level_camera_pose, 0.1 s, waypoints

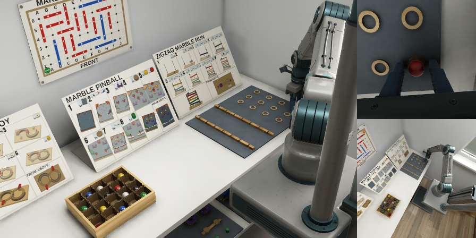R 456 956 1451, -1 100 0, 74 1 67, 38. Base. Camera 1741, -3 57 82, 100 6 0
R614739613499600500574501567038 B500500500

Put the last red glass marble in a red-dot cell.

R614739613500600499574501567000
